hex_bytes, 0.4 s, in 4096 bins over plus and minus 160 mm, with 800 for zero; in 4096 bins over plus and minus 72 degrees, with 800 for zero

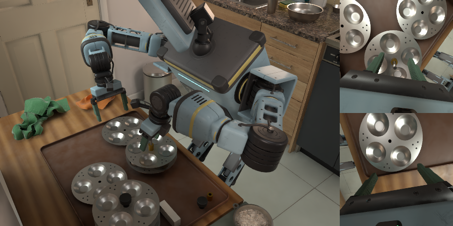R -227 744 1024, 15 97 -19, -80 0 -61, 110. L -69 710 815, -27 95 18, 56 0 83, 65. Base. Camera 796, 0 59 81, 100 0 0

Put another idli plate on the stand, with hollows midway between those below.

800800800800800800010B2192594279F7CD9400A2800800800
